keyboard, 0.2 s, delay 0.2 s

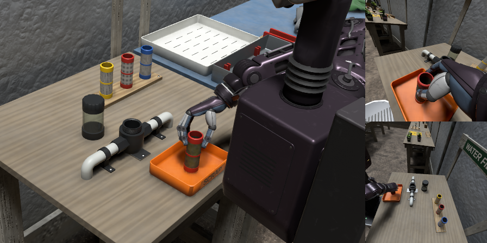R 103 679 947, -7 87 -50, -99 -2 11, 29, tips 13 20 104, 18 61 105, 4 62 106, -11 56 102, -23 57 92. Camera 765, 6 55 83, 99 -11 0

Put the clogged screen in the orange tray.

> x15
